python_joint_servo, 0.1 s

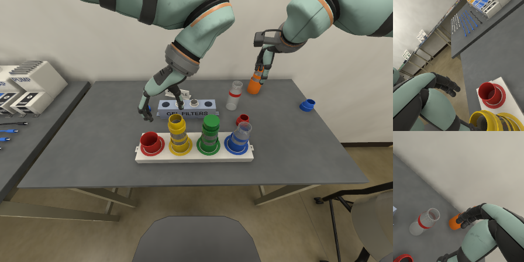R joints 125 73 -97 108 -123 83 -132, 562 -203 213, 0 -1 -100, 99 -14 0, 63, tips 13 2 104, 18 77 105, 4 77 105. L joints 144 36 -112 95 -90 131 -48, 408 76 205, -2 -1 -100, 39 -92 0, 68, tips 13 1 105, 18 -80 105, 3 -79 105. Torso joints 192. Base. Head 0 43. Camera 173 -2 442, 59 0 -81, 0 -100 0
right.servo_j([2.180, 1.271, -1.695, 1.878, -2.139, 1.451, -2.309])
right.gripper.move(0.063)
right.move_thumb(0.013, 0.002, 0.104)
right.move_index(0.018, 0.077, 0.105)
right.move_middle(0.004, 0.077, 0.105)
left.servo_j([2.508, 0.622, -1.954, 1.656, -1.563, 2.282, -0.831])
left.gripper.move(0.068)
left.move_thumb(0.013, 0.001, 0.105)
left.move_index(0.018, -0.080, 0.105)
left.move_middle(0.003, -0.079, 0.105)
torso.move(0.192)
base.move(0.000, 0.000, 0.000)
head.move(0.000, 0.751)

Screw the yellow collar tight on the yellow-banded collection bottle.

right.servo_j([2.177, 1.253, -1.632, 1.963, -2.078, 1.382, -2.362])
right.gripper.move(0.062)
left.servo_j([2.421, 0.674, -1.953, 1.556, -1.441, 2.348, -0.745])
left.move_thumb(0.013, 0.002, 0.105)
left.move_middle(0.003, -0.080, 0.105)
